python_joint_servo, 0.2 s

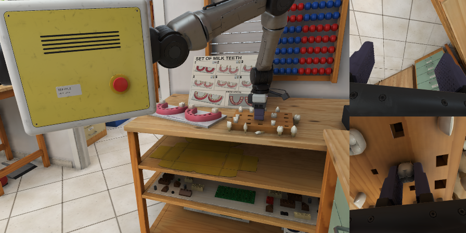R joints 14 115 -77 105 113 -28 -66, 158 -670 827, -1 0 -100, -72 69 1, 21. L joints 108 20 -86 102 109 -96 84, 449 16 1140, 0 0 -100, 0 -100 0, 94. Torso joints 296. Base. Camera -673 18 1196, 89 -32 -32, -36 -93 -6
right.servo_j([0.248, 2.004, -1.350, 1.831, 1.975, -0.497, -1.158])
right.gripper.move(0.021)
left.servo_j([1.884, 0.348, -1.498, 1.781, 1.899, -1.681, 1.463])
left.gripper.move(0.094)
torso.move(0.296)
base.move(0.000, 0.000, 0.000)

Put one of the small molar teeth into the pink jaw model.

right.servo_j([0.277, 2.093, -1.329, 1.879, 2.030, -0.553, -1.206])
right.gripper.move(0.013)
left.servo_j([1.885, 0.348, -1.497, 1.780, 1.900, -1.682, 1.462])
